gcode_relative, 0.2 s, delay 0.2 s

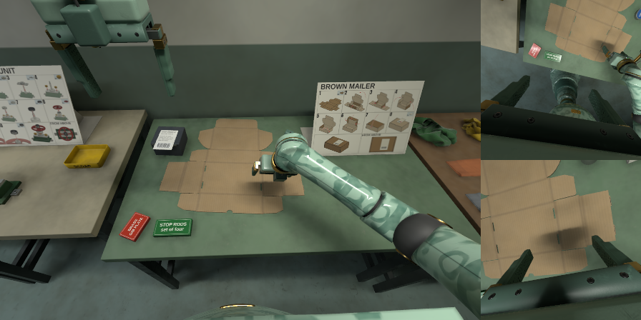R 514 -127 123, 39 7 -92, -3 -100 -9, 110. L 416 155 499, 0 0 -100, 0 -100 0, 110. Base. Camera 113 -3 671, 64 -3 -76, -4 -100 0

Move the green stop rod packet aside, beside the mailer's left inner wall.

T1 G91 G1 X-2.8 Y-3.6 Z-2.8 A-1.6 B1.5 C-0.7 S110.0
